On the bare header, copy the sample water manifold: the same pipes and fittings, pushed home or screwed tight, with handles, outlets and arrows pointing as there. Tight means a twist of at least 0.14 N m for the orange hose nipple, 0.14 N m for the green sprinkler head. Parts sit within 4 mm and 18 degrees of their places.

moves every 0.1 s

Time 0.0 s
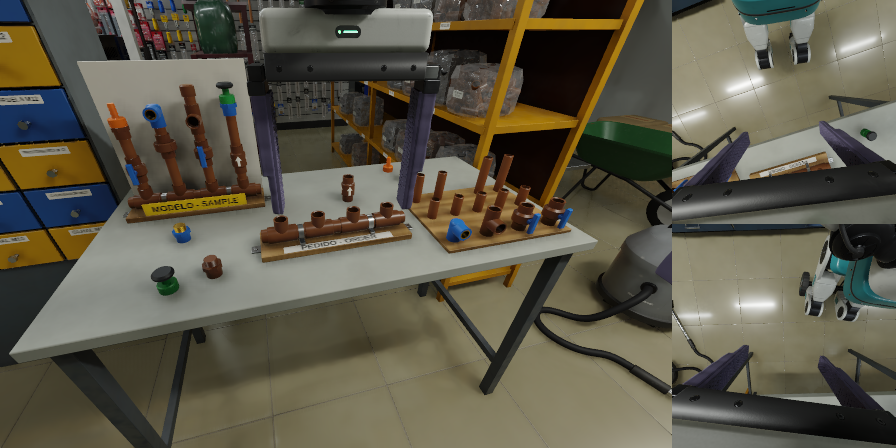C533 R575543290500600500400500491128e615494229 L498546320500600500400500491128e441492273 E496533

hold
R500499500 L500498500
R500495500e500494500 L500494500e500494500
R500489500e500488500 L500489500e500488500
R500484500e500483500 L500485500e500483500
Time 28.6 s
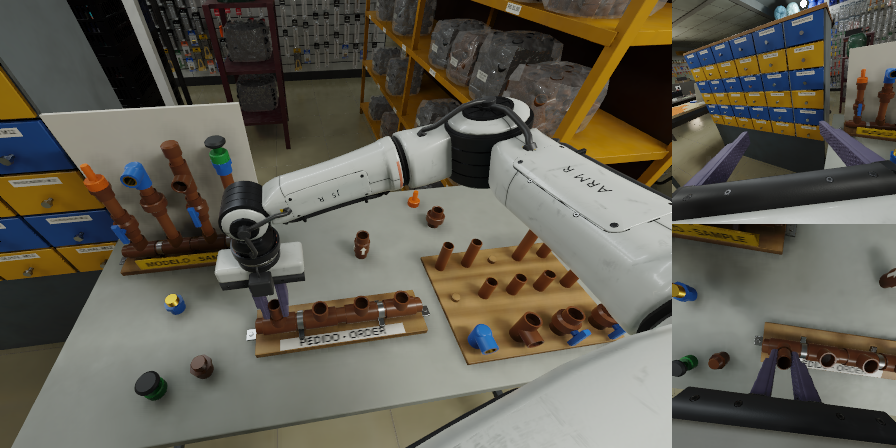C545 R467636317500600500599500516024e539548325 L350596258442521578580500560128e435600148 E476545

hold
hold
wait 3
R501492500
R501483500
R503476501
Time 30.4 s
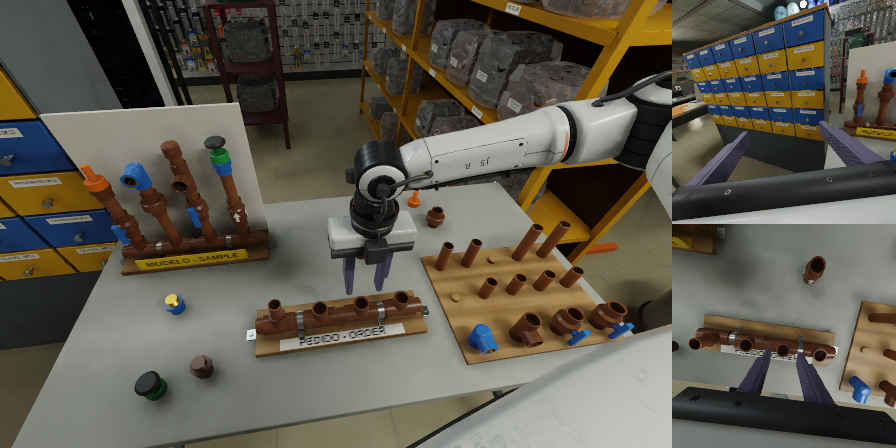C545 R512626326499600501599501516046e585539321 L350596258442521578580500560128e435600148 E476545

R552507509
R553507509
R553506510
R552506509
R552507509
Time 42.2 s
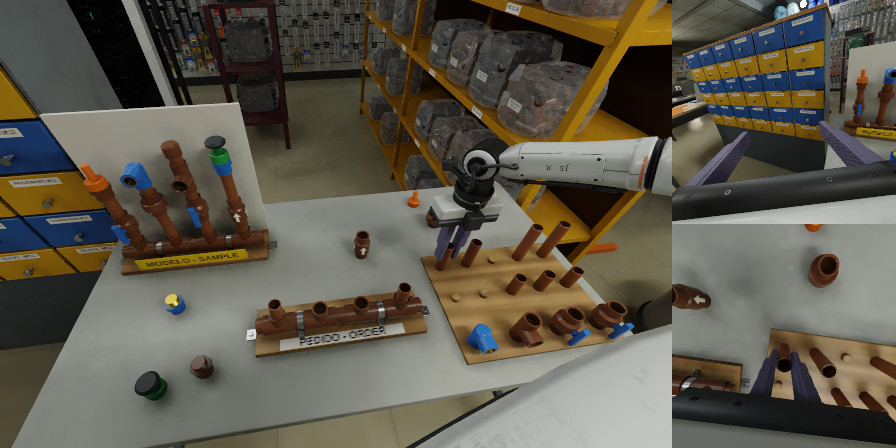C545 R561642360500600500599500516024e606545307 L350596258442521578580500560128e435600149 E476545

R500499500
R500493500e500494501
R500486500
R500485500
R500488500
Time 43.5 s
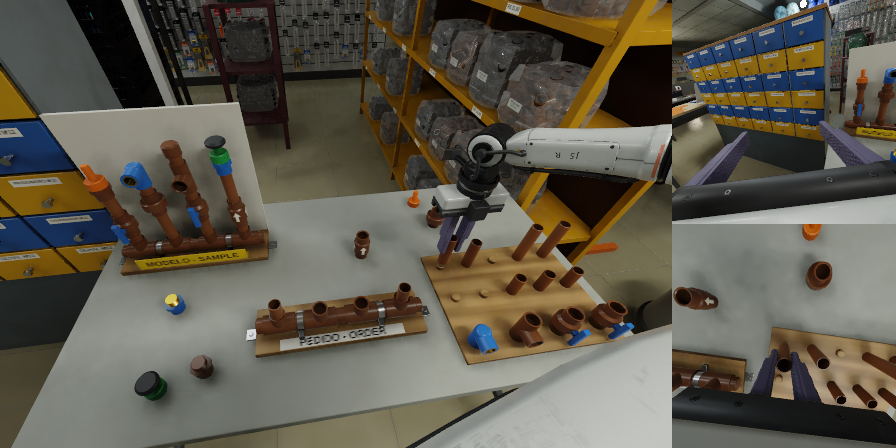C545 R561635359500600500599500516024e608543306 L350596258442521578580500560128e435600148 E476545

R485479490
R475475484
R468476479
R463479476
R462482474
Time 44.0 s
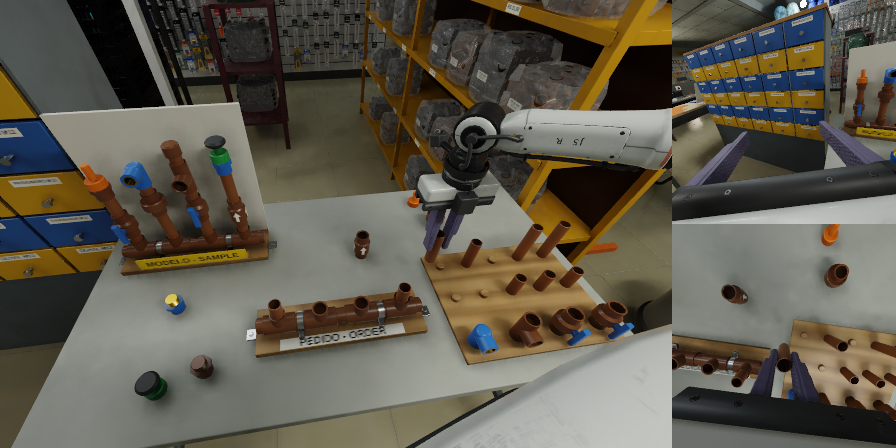C545 R547622350500600501599500516024e607540307 L350596258442521578580500560128e435600149 E476545

R461484474
R460485474e483492514
R460486474e478489516
R460488474
R461492474
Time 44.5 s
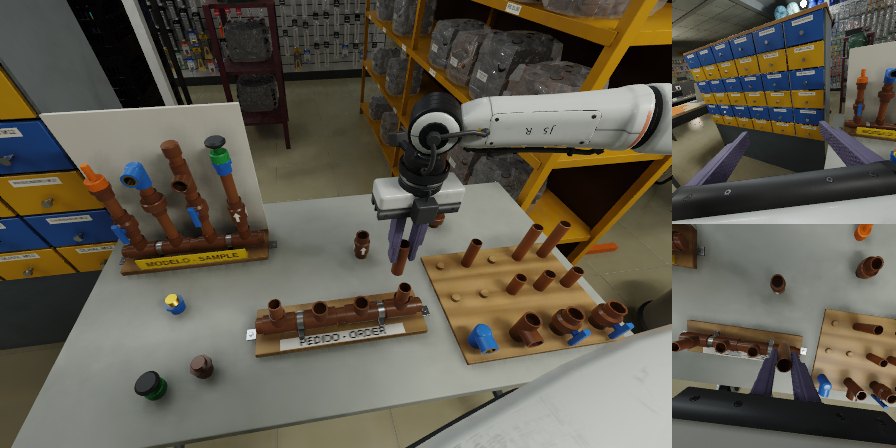C545 R525614335500600500599500516024e596535314 L350596258442521578580500560128e435600149 E476545

R463499475
R466507477
R476515485
R487520492
R495517497
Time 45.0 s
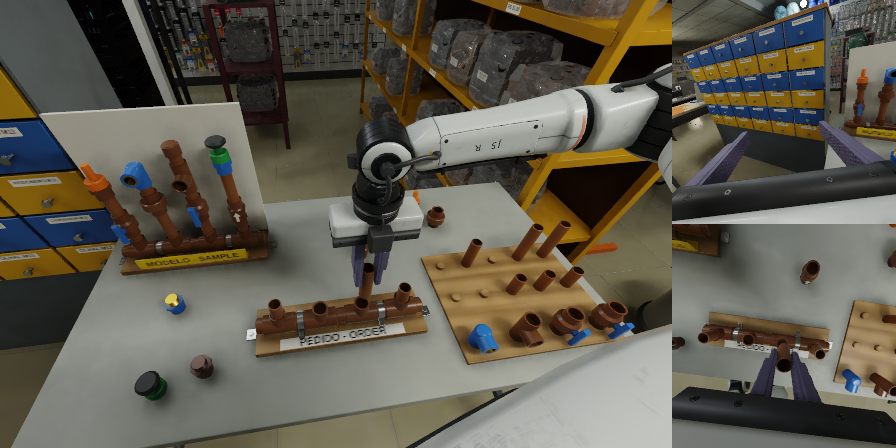C545 R510619324500600500599500516024e583537321 L350596258442521578580500560128e435600149 E476545

R499511499
R500505500
hold
hold
R500504501
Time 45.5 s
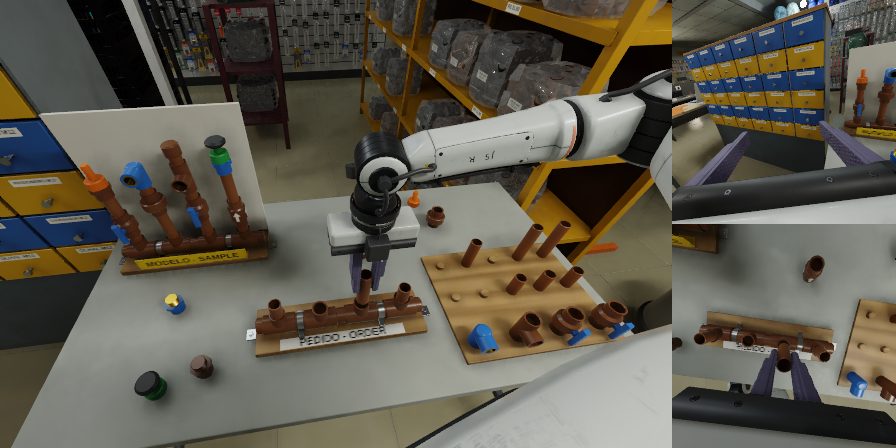C545 R509622324500600500599500516024e583538321 L350596258442521578580500560128e435600149 E476545

R500508501
R500510501
R500510500
R500511500
R501512500
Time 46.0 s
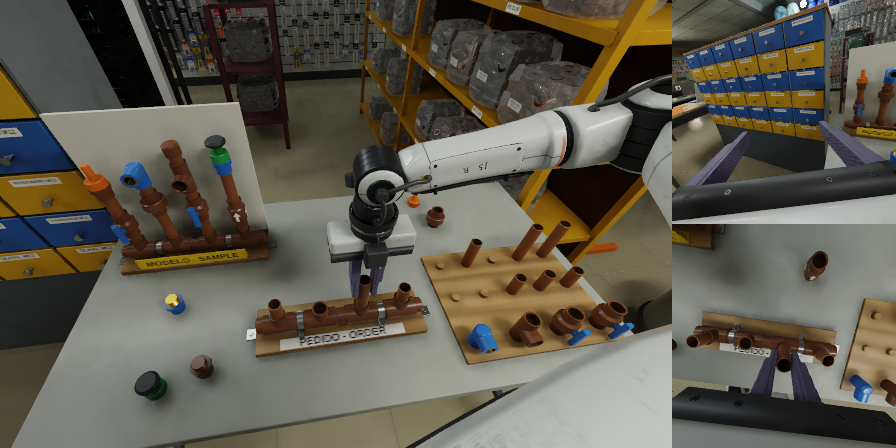C545 R509627325500600500599500516024e582541322 L350596258442521578580500560128e435600149 E476545

R501511500e496502501
R501509500
R501506500
hold
hold
R501503501500500500510
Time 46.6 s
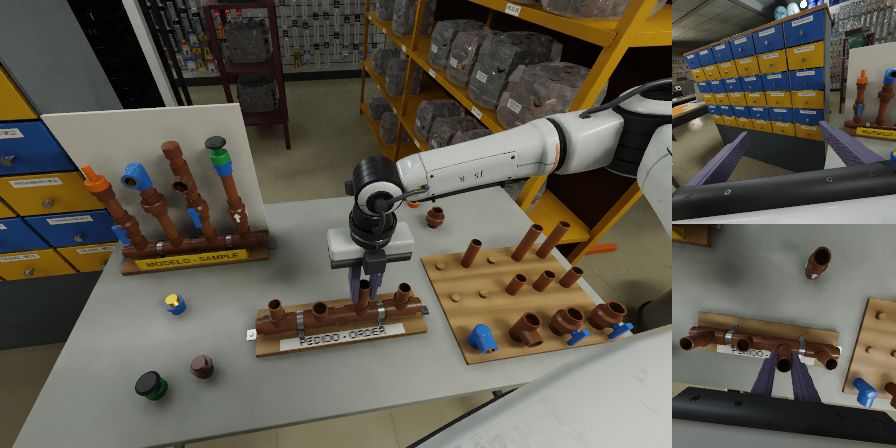C545 R509631325500600500599500516024e581542322 L350596258442521578580500560128e435600149 E476545

R501501501500500500522
R501500500
hold
R500500500
hold
hold
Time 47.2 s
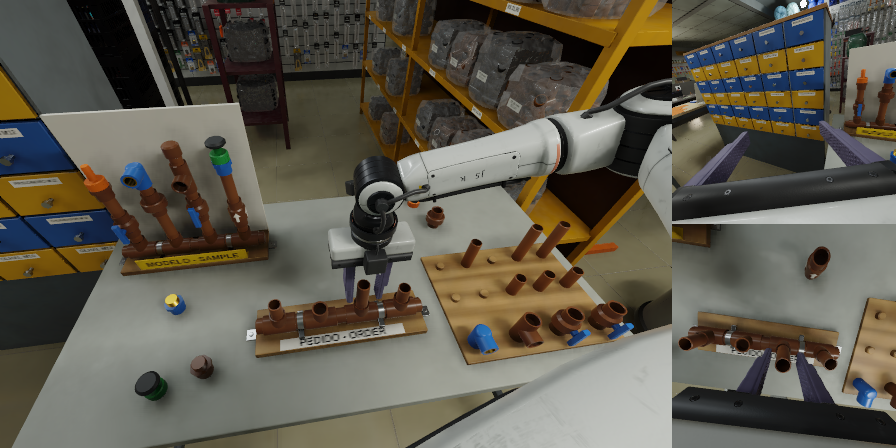C545 R509631325500600500599500516046e582542322 L350596258442521578580500560128e435600149 E476545

R500492500
R500483500
R500475500
R503470502
R515474506
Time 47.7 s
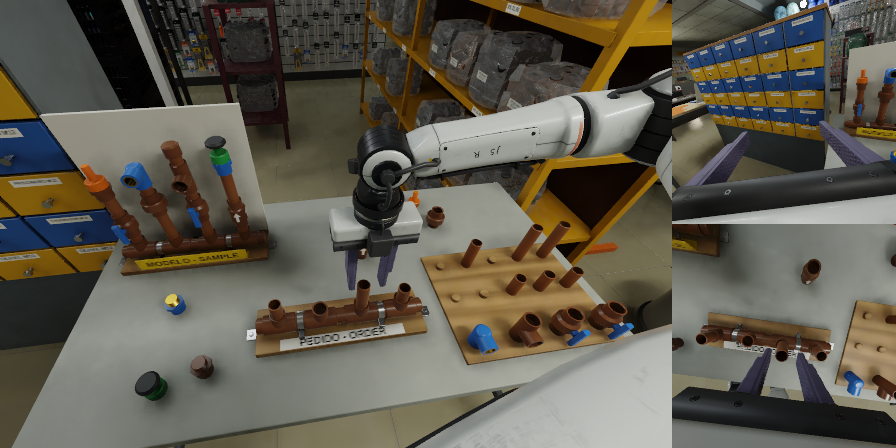C545 R511619325499600500599501516046e584538321 L350596258442521578580500560128e435600149 E476545

R528481511
R540489516
R547495519
R549500520e534502475
R549502520e530503475
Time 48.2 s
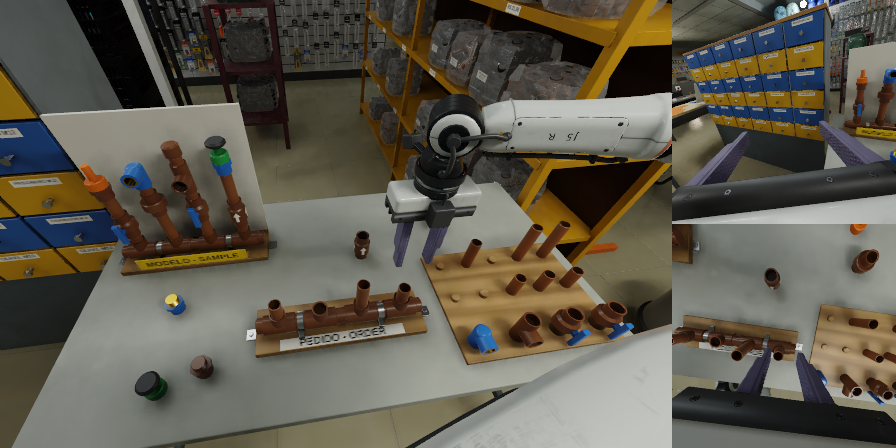C545 R534615335499600500599501516046e603537310 L350596258442521578580500560128e435600148 E476545

R549503519e528504474
R549503520
R549503520
R549503519
R549503519
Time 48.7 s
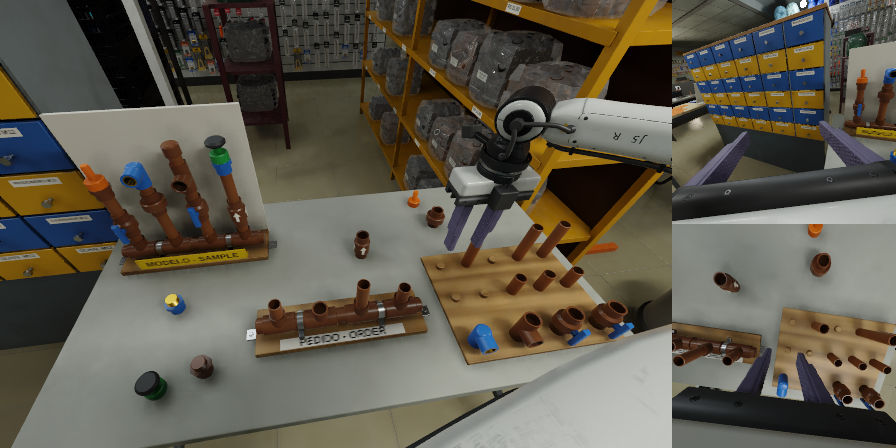C545 R559616346499600500599501516046e616540297 L350596258442521578580500560128e435600148 E476545

R549503520
R548503520
R548503520
R549503520
R549503520
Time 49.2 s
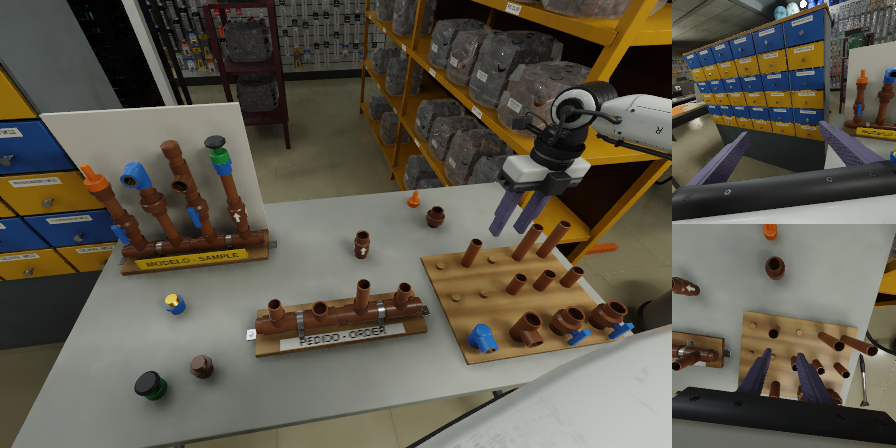C545 R589618358499600499599501516046e620542291 L350596258442521578580500560128e435600148 E476545

R549503520
R547503520
R541505518
R535507514
R523507509
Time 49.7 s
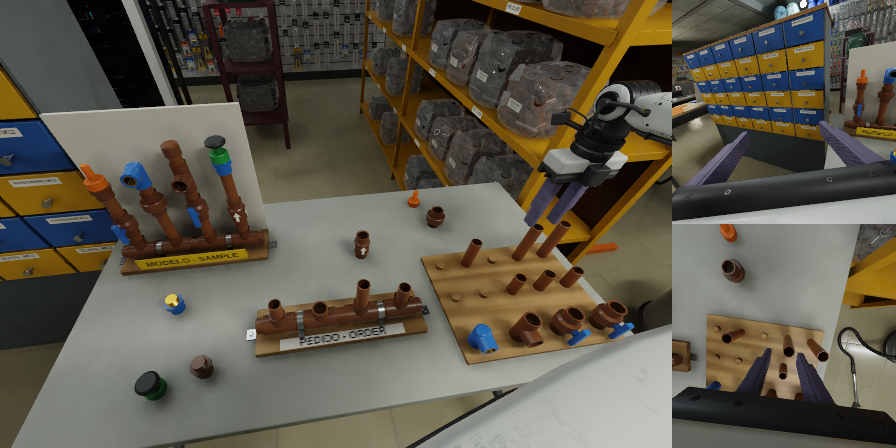C545 R611620367499600500599501516046e618542293 L350596258442521578580500560128e435600148 E476545

R511506505
R504504503
R501502501
hold
hold
hold
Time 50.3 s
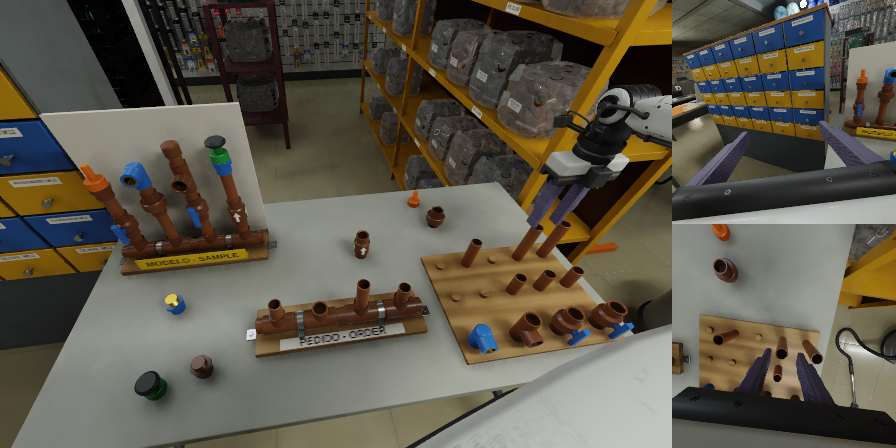C545 R614622369500600500599500516046e618542295 L350596258442521578580500560128e435600149 E476545

R499507500
R498515500e499499502
R499523500e498500504
R500526500e497502505
R500522500
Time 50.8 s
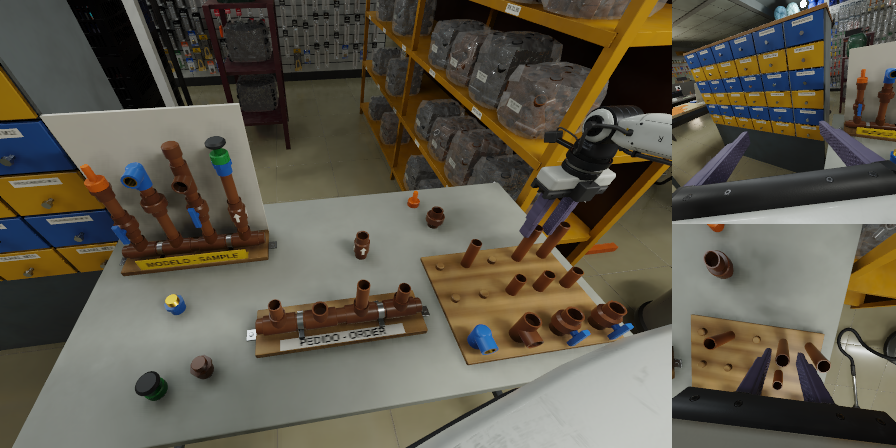C545 R613632368500600500599500516046e616543296 L350596258442521578580500560128e435600148 E476545

R499513500
R500506500
hold
hold
R500500500500500500460
R500500500500500500460
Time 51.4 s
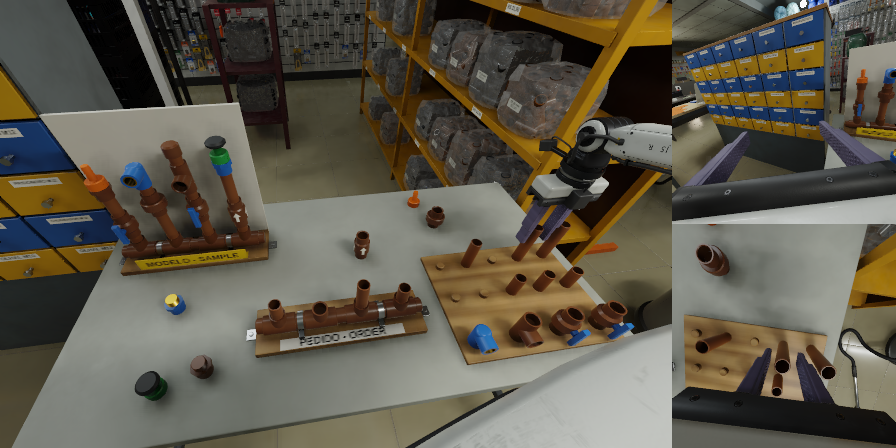C545 R613635369500600500599500516046e615544297 L350596258442521578580500560128e435600149 E476545

R500500500500500500460
hold
R500500500500500500475
hold
R501499500
R500493500
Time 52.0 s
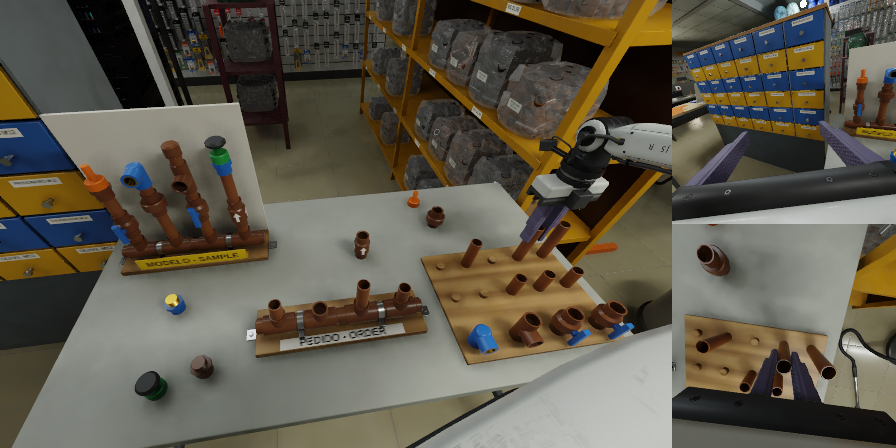C545 R613635368499600500599501516024e615544297 L350596258442521578580500560128e435600148 E476545

R500486500
R500485500
R500488500
R500493499
hold
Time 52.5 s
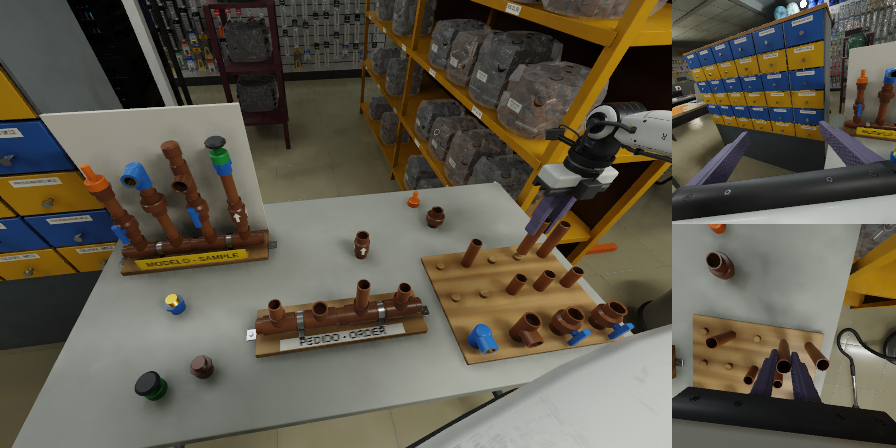C545 R613629368500600500599500516024e617543296 L350596258442521578580500560128e435600149 E476545

hold
hold
R499492500
R497483499
R488471496
R479464492
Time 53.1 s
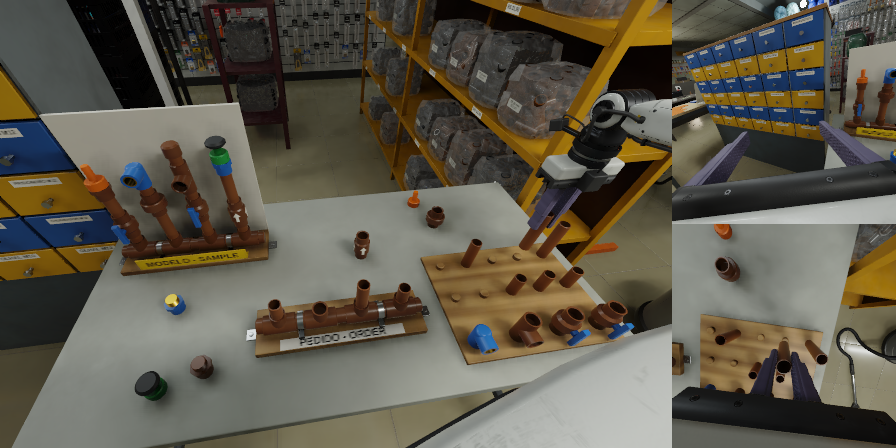C545 R611621368500600500599500516024e618542293 L350596258442521578580500560128e435600148 E476545

R468465488
R460471486
R456478484
R453483483
R451487482
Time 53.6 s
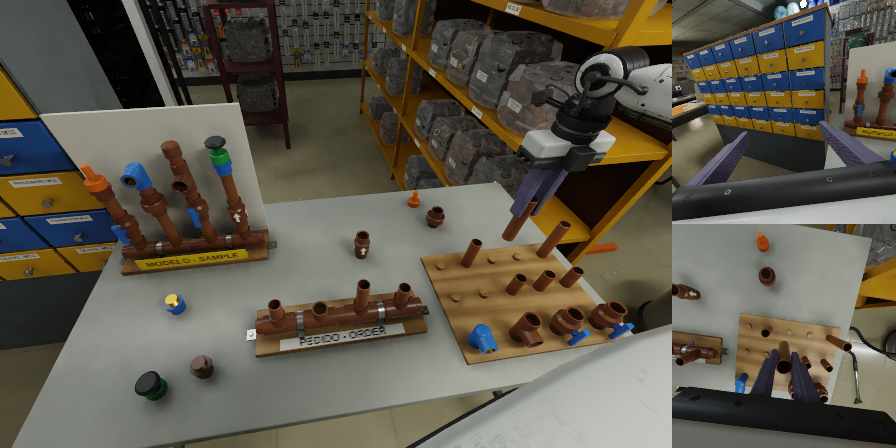C545 R589606359500600501599500516024e620541290 L350596258442521578580500560128e435600149 E476545

R449489482
R449492482
R450494482e490493513
R450494482e487490516
R450494482
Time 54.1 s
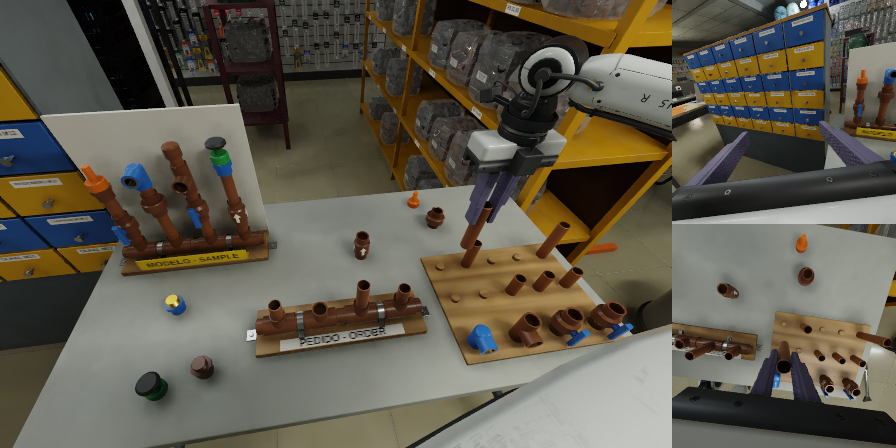C545 R564602350500600500599500516024e616538297 L350597258442521578580500560128e435601149 E476545

R450494482
R450494482
R450494482
R450495482
R450495483e468488524
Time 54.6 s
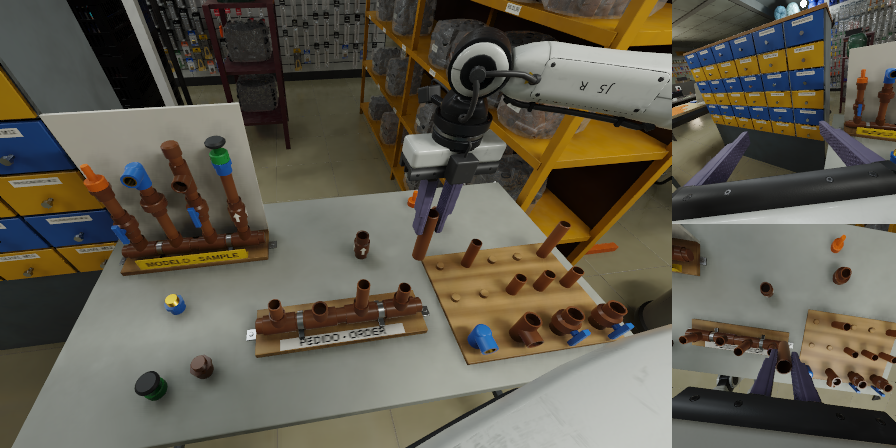C545 R534598338500600500599500516024e603533309 L350596258442521578580500560128e435600149 E476545

R450496482e465487523
R450498482e461489522
R450501482
R451505483
R452510483
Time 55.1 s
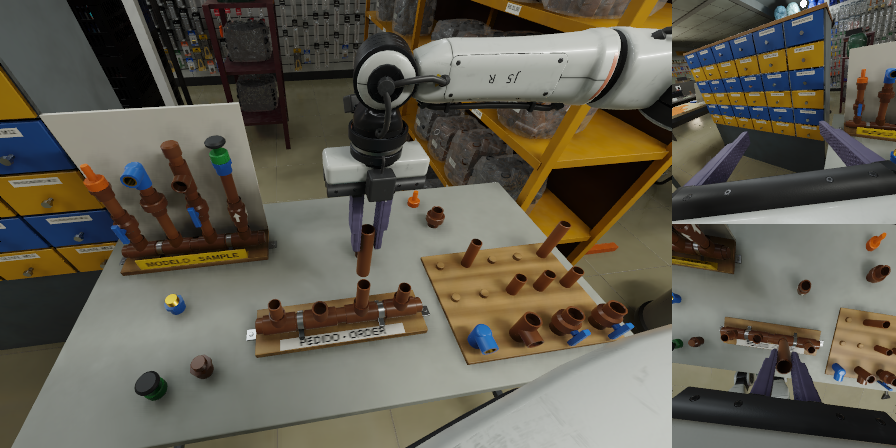C545 R506598328500600500599500516024e580528321 L350596258442521578580500560128e435600149 E476545

R456519485
R462527487
R475530491
R487529496
R496522499e494506501
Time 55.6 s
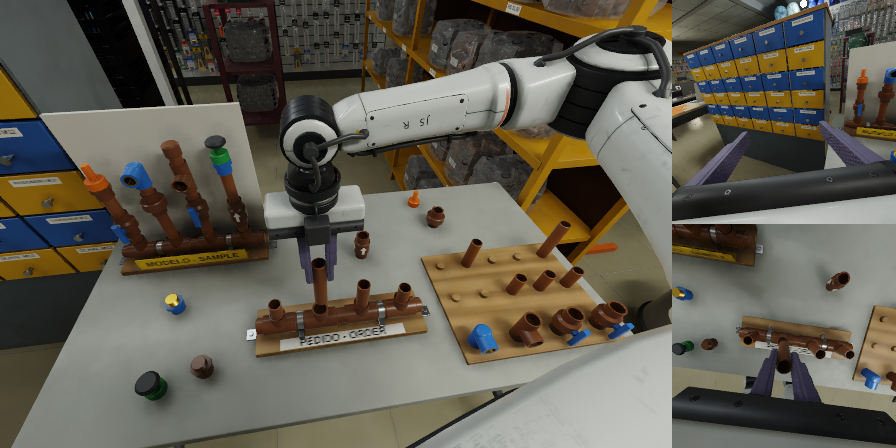C545 R489612321500600500599500516024e563533326 L350596258442521578580500560128e435600149 E476545

R500513500e498501500
R500505500e500501500
Re500501500
hold
hold
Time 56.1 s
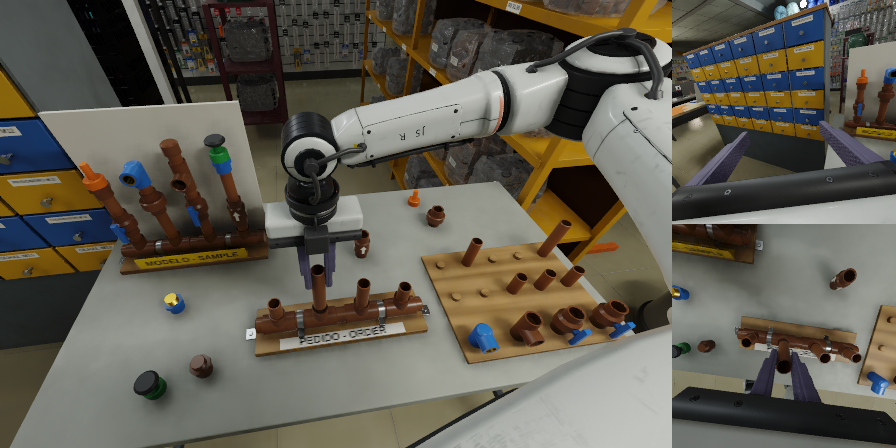C545 R488615321500600500599500516024e562533326 L350595258442521578580500560128e435600149 E476545

hold
R500504500
R500508501
R500509501
R500509500
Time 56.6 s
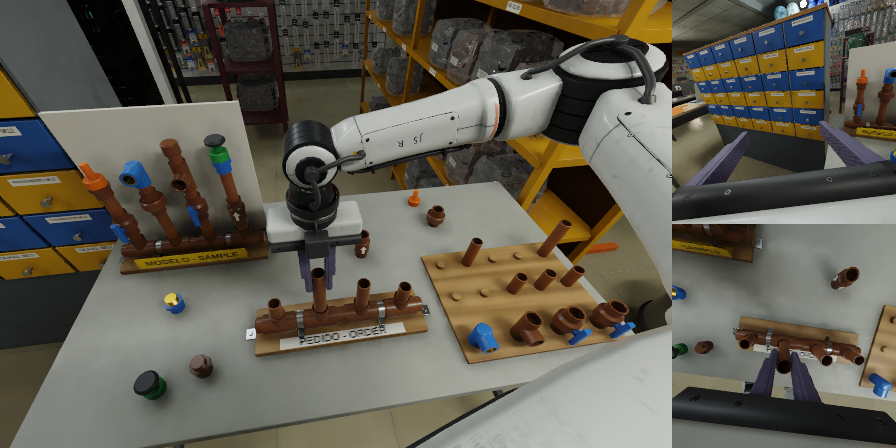C545 R488618321500600500599500516024e562534326 L350595258442521578580500560128e434600149 E476545

R500511500
R500512500500500499500
R500511500
R501509500
R501505500
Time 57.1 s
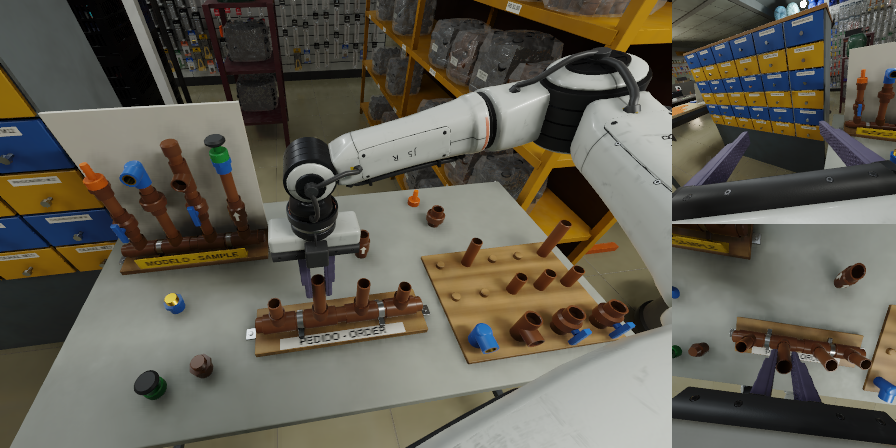C545 R488622322500600500599500516024e561537327 L350595258442521578580500560128e434600149 E476545

R501505500
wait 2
R501503500500500500510
R501501500500500500522
R501500500
hold
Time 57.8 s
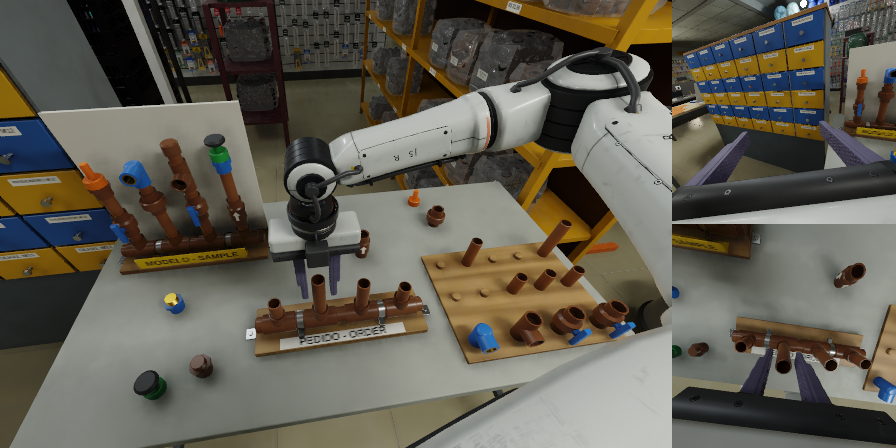C545 R488622321500600500599500516046e561537326 L350595258442521578580500560128e435600149 E476545

hold
hold
hold
R500492500
R500482500
R500474500
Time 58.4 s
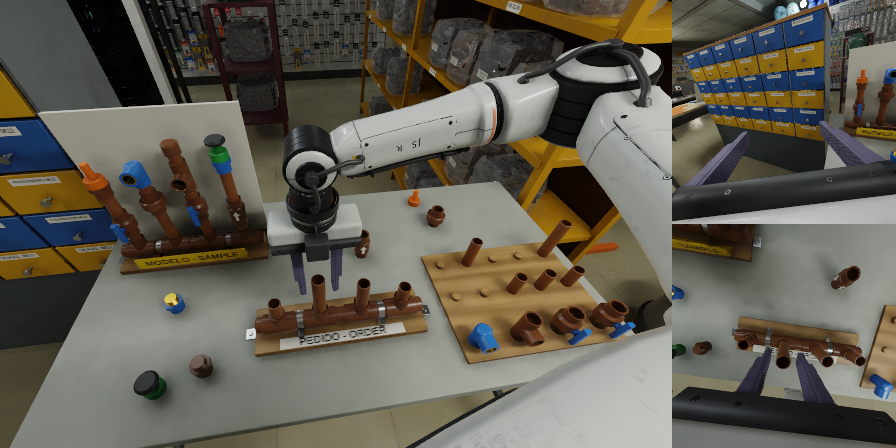C545 R488617321500600500599500516046e562535326 L350595258442521578580500560128e434600149 E476545

R504470500500500500520
R517476499
R531485499500499500500
R544495499
R551503499
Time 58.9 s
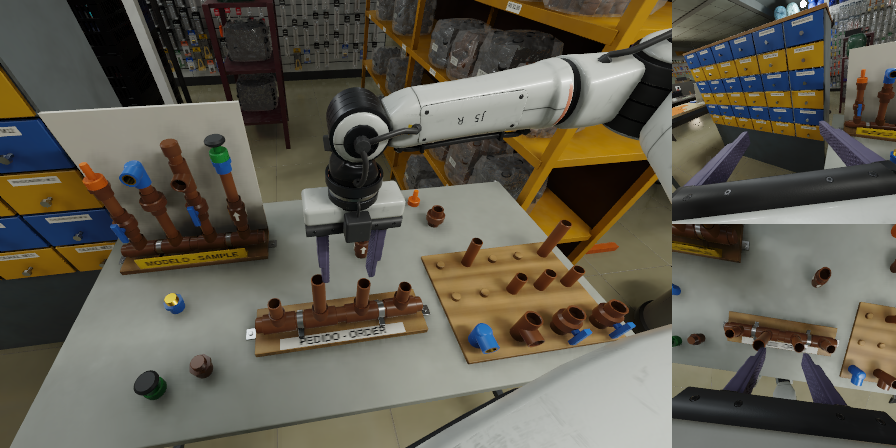C545 R501608321499600501599500517066e576531323 L350595258442521578580500560128e434600149 E476545

R554508499500499499500e552505480
R554510499e549506476
R553511499e548508471
R553511498499499499500
R553510498
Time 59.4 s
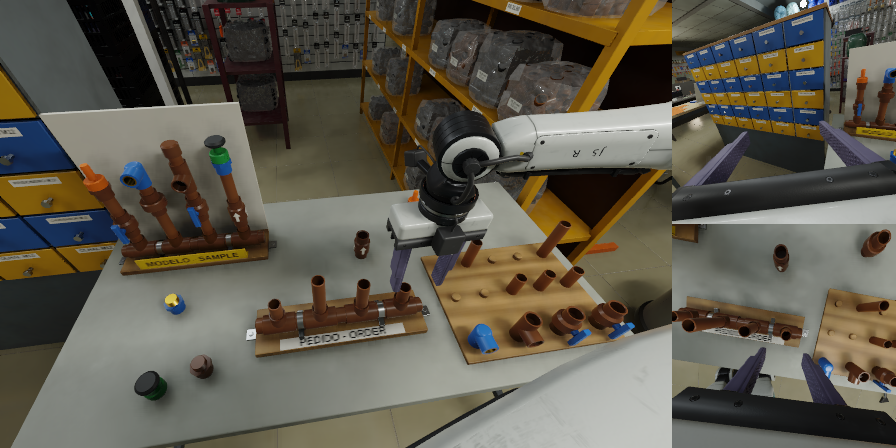C545 R534614321500600500598500519066e605536308 L350596258442521578580500560128e435600148 E476545

R554511499500499499500
R554511499500499499500
R554511499500499500500
R554511499500499500500
R553510498500499499500
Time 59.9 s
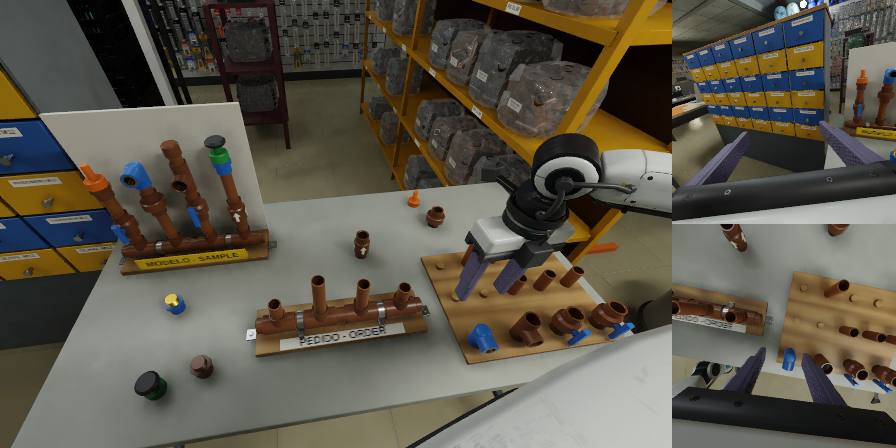C545 R564621321499600500598501521066e625544281 L350596258442521578580500560128e435600148 E476545

R553510499
R553511499500499499500e511507457
R554511499e507508461
R554511499500499499500e505507464
R553511499
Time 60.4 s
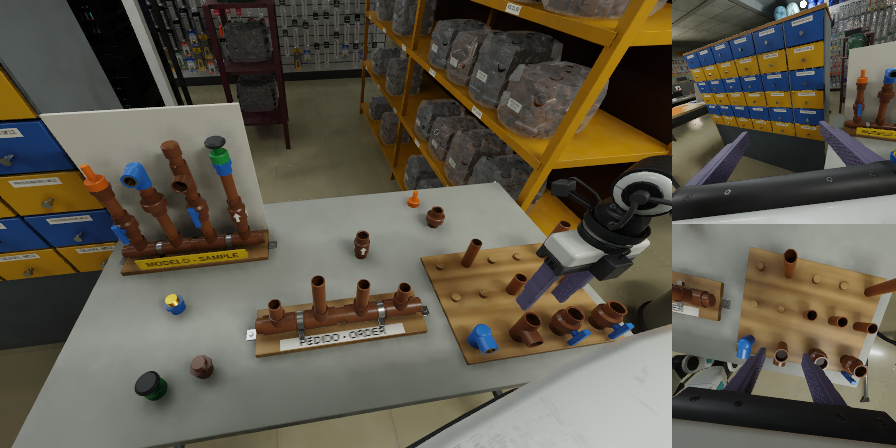C545 R594627321499600500597501523066e631548258 L350596258442521578580500560128e435600148 E476545

R552511499500499499500
R547512499
R538512499e500502488
R525511499e500503492
R513508500e500501497
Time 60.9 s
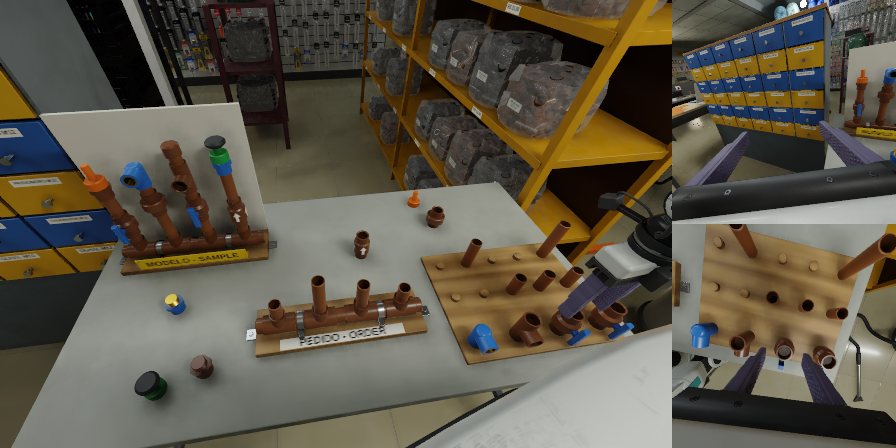C545 R615633321500600500597500523066e632548249 L350596258442521578580500560128e435600148 E476545

R505505501
hold
hold
R500500500
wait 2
R498508500
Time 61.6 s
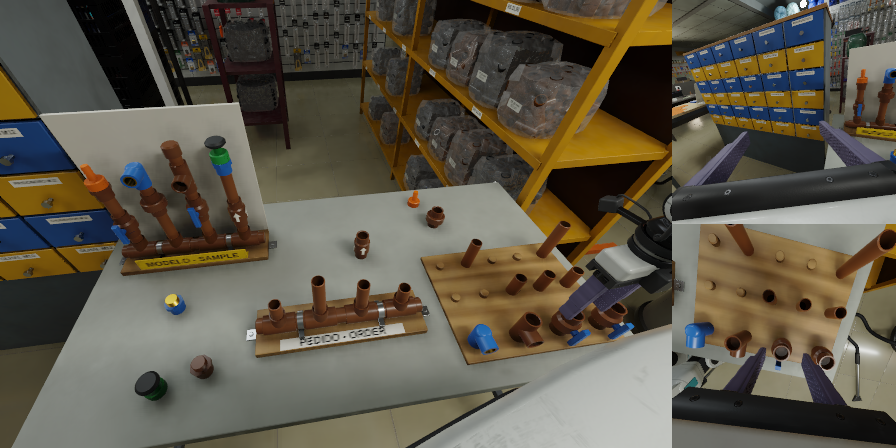C545 R616634321500600500597500523066e632548250 L350596258442521578580500560128e435600149 E476545

R496517499500502500500
R497525499500504500500
R499529500500505500500e500503507
R500525500
R500516500501502501500
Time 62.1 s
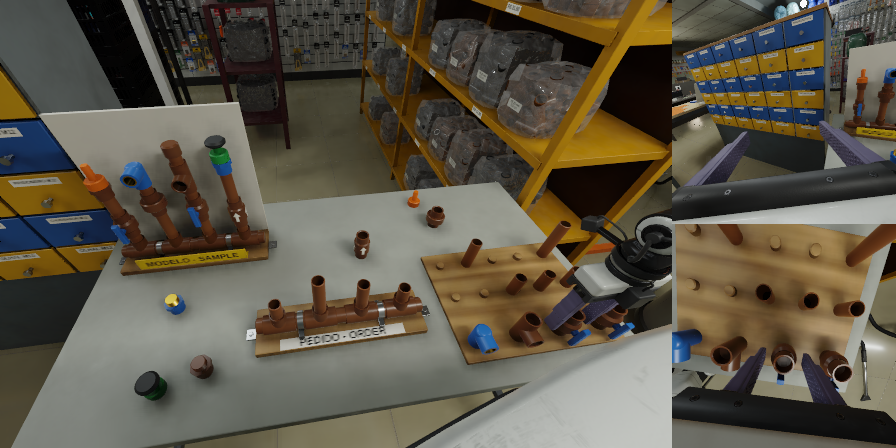C545 R615646320500600500598500518066e632549254 L350596258442521578580500560128e435600148 E476545

R500507500
R500502500500500500500
hold
R500500500500500500460
R500499500500500500460
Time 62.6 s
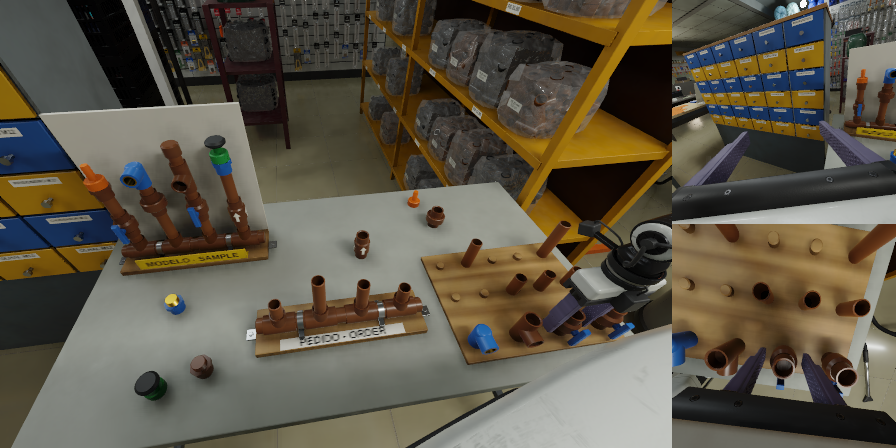C545 R615649320500600500599500517066e632549255 L350596258442521578580500560128e435600148 E476545

R500499500500500500460
R500500500500500500460
R500500500500500500460
R500500500500500500490
R500499500500500500490
R500493500500500500490
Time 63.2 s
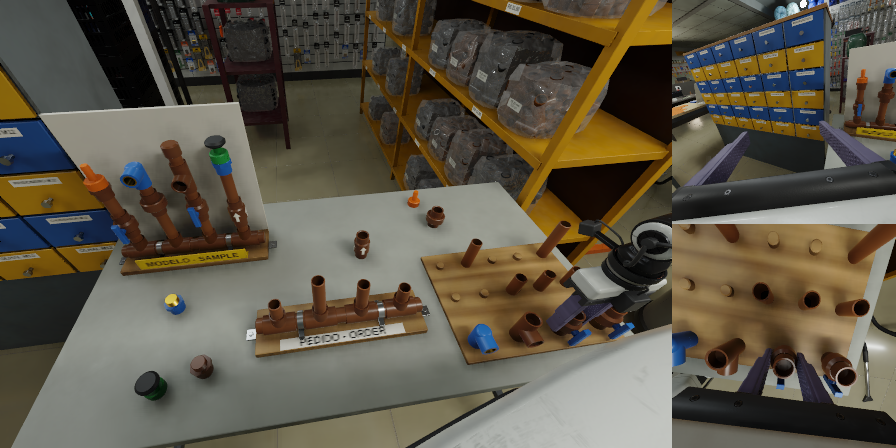C545 R615648321500600500599500517044e632549255 L350596258442521578580500560128e435600149 E476545

R500487500
R500485500
R500487500
R500493499
hold
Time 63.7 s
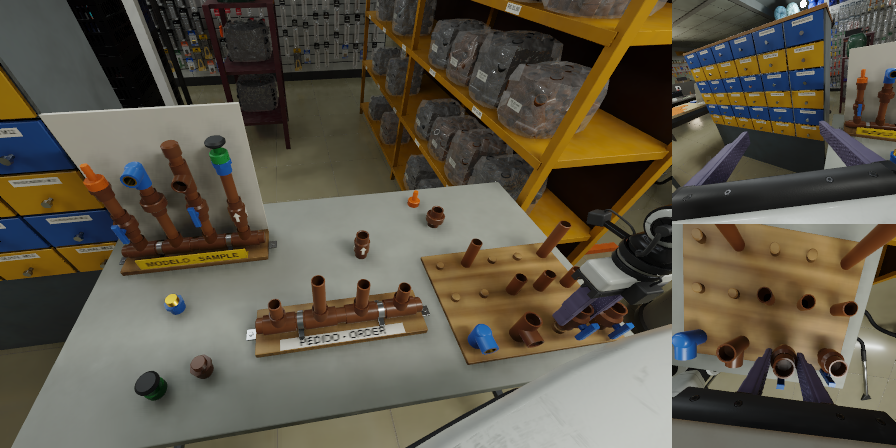C545 R615642320500600500599500517044e632548252 L350596258442521578580500560128e435600149 E476545

hold
hold
R498492501
R495483501e500502494
R484475499e500502494
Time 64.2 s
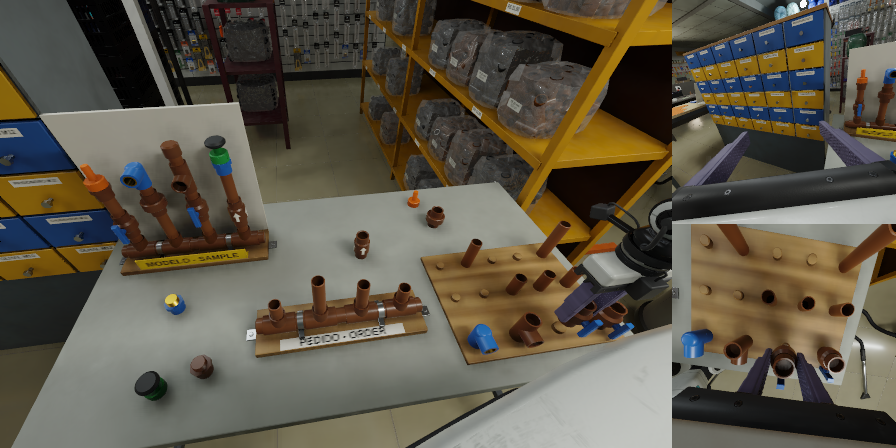C545 R613637320500600501599500517044e632548251 L350596258442521578580500560128e435600149 E476545

R471469499
R461471499
R454476500e500500515
R451481500e499501522
R450484500e498497528
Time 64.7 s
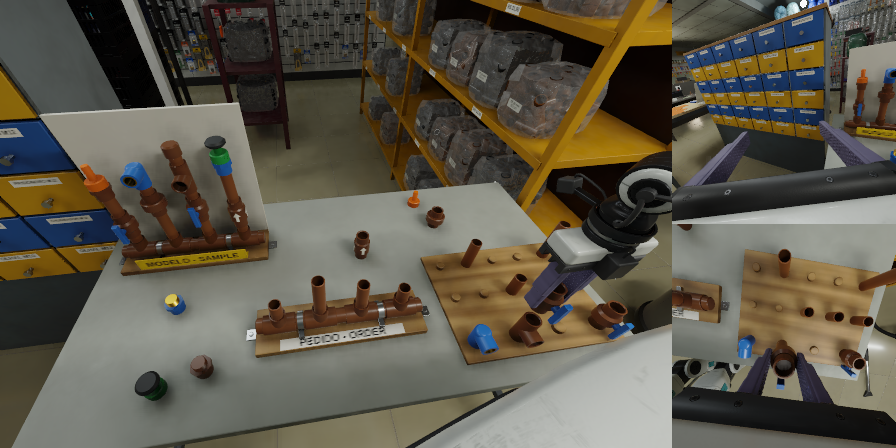C545 R589623320501600501599499517044e632548256 L350596258442521578580500560128e435600149 E476545

R448487499e496497533
R448488499
R448489500
R448489499
R448489499
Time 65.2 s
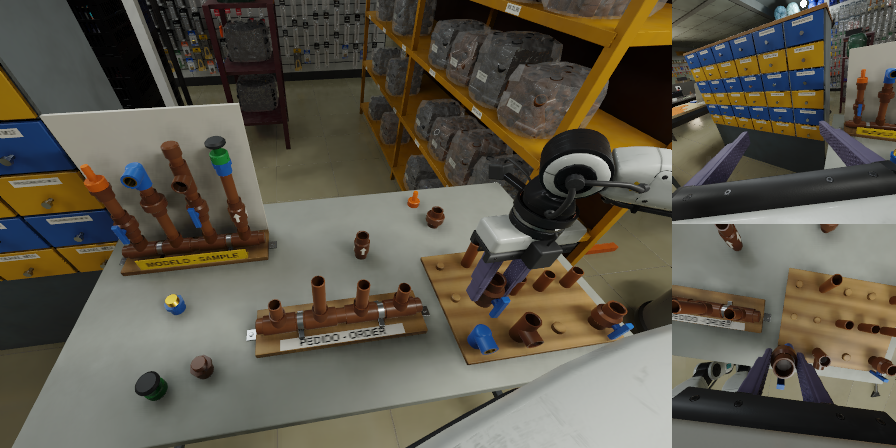C545 R560617319501600501599499517044e626544279 L350596258442521578580500560128e435600149 E476545

R448489500
R448489499
R448488499
R448488499e462486543
R448489500e456485540
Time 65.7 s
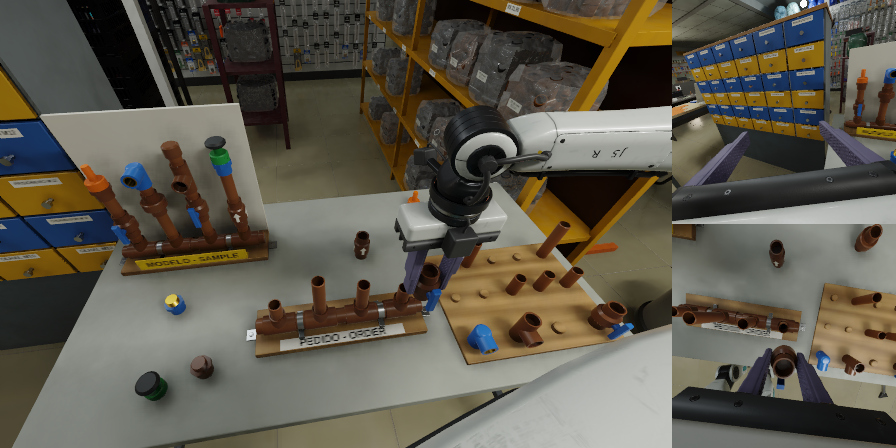C545 R531611318501600500599499517044e607537306 L350596258441521578580500560128e435600149 E476545

R448489500e454485535
R448489499e452487530
R448489499e451488525
R447490500
R447492500
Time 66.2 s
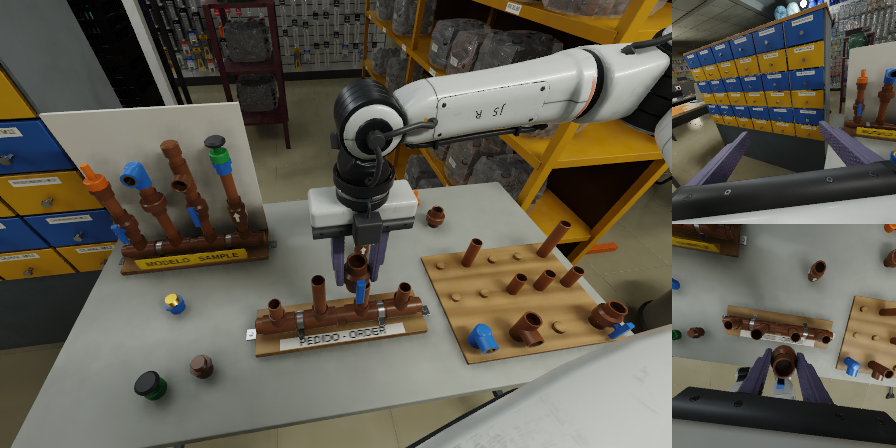C545 R501604317501600500599499517044e578529322 L350596258442521578580500560128e435600149 E476545

R448495499
R448499499
R448504500
R452514500
R459523500
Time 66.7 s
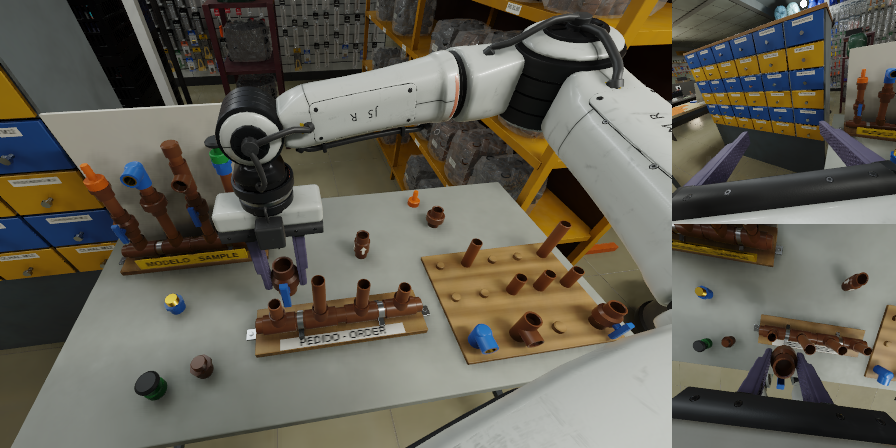C545 R476606316501600500599499517044e549530326 L350596258441521578580500560128e435600149 E476545

R473528501
R487528501e487513500
R496522501e495507500
R499514501
hold
